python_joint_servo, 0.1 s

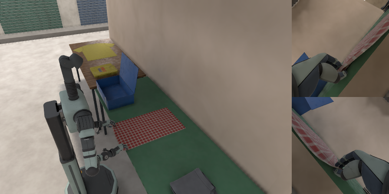R joints -9 37 108 97 -64 -4 -151, 342 -144 6, 69 13 -72, 70 13 70, 4, tips 13 32 103, 18 48 105, 3 50 105, -11 46 102. L joints -10 38 109 97 -63 -4 -151, 340 148 5, 69 -12 -71, -70 13 -70, 3, tips 14 -33 103, 17 -47 104, 3 -49 104, -11 -45 102. Torso joints 837. Base. Camera 16 -1151 1330, 37 72 -59, 90 -45 2
right.servo_j([-0.158, 0.653, 1.879, 1.689, -1.109, -0.061, -2.628])
right.gripper.move(0.004)
right.move_thumb(0.013, 0.032, 0.103)
right.move_index(0.018, 0.048, 0.105)
right.move_middle(0.003, 0.050, 0.105)
right.move_ring(-0.011, 0.046, 0.102)
left.servo_j([-0.179, 0.655, 1.902, 1.688, -1.104, -0.077, -2.634])
left.gripper.move(0.003)
left.move_thumb(0.014, -0.033, 0.103)
left.move_index(0.017, -0.047, 0.104)
left.move_middle(0.003, -0.049, 0.104)
left.move_ring(-0.011, -0.045, 0.102)
torso.move(0.837)
base.move(0.000, 0.000, 0.000)

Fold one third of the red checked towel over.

right.servo_j([-0.160, 0.650, 1.878, 1.688, -1.111, -0.063, -2.630])
right.gripper.move(0.001)
right.move_thumb(0.013, 0.035, 0.102)
right.move_index(0.018, 0.046, 0.104)
right.move_middle(0.003, 0.049, 0.105)
right.move_ring(-0.011, 0.045, 0.102)
left.servo_j([-0.179, 0.656, 1.903, 1.686, -1.105, -0.079, -2.631])
left.gripper.move(0.000)
left.move_thumb(0.013, -0.034, 0.103)
